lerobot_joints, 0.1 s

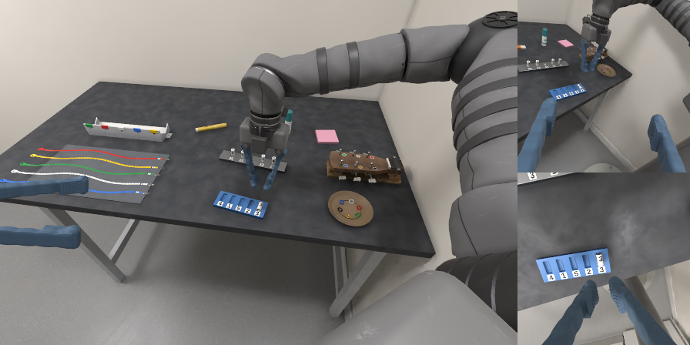R joints 112 51 -117 112 -100 89 73, 465 -236 121, -8 8 -99, -71 -71 0, 16. L joints 35 38 -11 117 -102 105 -56, 427 108 270, -8 -91 -40, -98 -1 22, 124. Camera 92 -37 579, 63 -32 -71, -46 -89 0
{"right_j1.pos": 111.6, "right_j2.pos": 51.0, "right_j3.pos": -117.3, "right_j4.pos": 111.6, "right_j5.pos": -100.4, "right_j6.pos": 88.8, "right_j7.pos": 73.3, "right_grip.pos": 13, "left_j1.pos": 35.3, "left_j2.pos": 37.8, "left_j3.pos": -11.5, "left_j4.pos": 117.3, "left_j5.pos": -102.2, "left_j6.pos": 105.0, "left_j7.pos": -56.5, "left_grip.pos": 100}

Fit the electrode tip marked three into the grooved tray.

{"right_j1.pos": 117.4, "right_j2.pos": 51.3, "right_j3.pos": -117.4, "right_j4.pos": 118.0, "right_j5.pos": -104.6, "right_j6.pos": 92.7, "right_j7.pos": 78.3, "right_grip.pos": 13, "left_j1.pos": 35.3, "left_j2.pos": 37.8, "left_j3.pos": -11.5, "left_j4.pos": 117.3, "left_j5.pos": -102.3, "left_j6.pos": 105.0, "left_j7.pos": -56.4, "left_grip.pos": 100}
